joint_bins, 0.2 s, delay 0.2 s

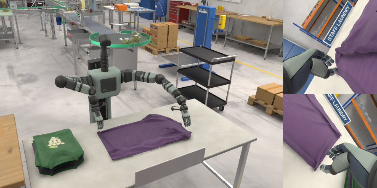R joints 128 46 52 133 62 20 -10, 437 -202 877, -7 -1 -100, 100 0 -7, 35, tips 13 15 105, 17 63 105, 3 63 105, -11 63 103. L joints 95 50 60 53 9 -18 -85, 701 405 860, 35 -5 -94, -88 33 -35, 16, tips 13 -25 104, 18 -54 105, 3 -54 105, -10 -54 102. Torso joints 655. Base. Camera 1994 -744 1925, -78 45 -43, 49 87 2

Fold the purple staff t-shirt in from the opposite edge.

128 128 128 128 128 128 128 112 128 128 128 128 128 128 128 128 128 128 128 128 128 128 128 128 128 128 128 51 128 128 128 128 128 128 128 128 128 128 128 128 128 128 128 128
